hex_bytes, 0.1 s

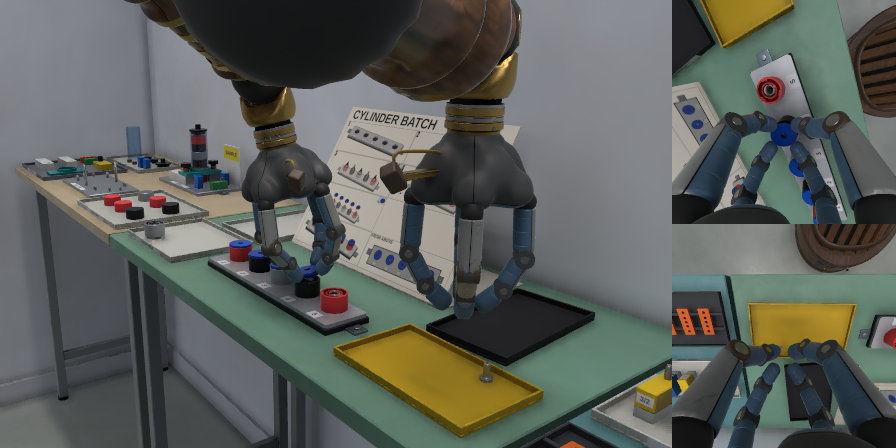R 143 257 660, 0 100 0, 16 0 99, 23, tips 0 -21 179, 21 0 178, 0 21 178, -21 0 179. L -43 306 910, 22 98 -2, -50 10 -86, 36, tips 0 28 179, 28 0 179, 0 -28 179, -27 0 178. Base. Camera 371, 0 26 97, 100 -1 0

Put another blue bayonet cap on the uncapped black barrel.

800800800800800800E278008008008008008008008008008008008007F87FF8118037FF7F3E4D800800800800800800800800800800800800800800800
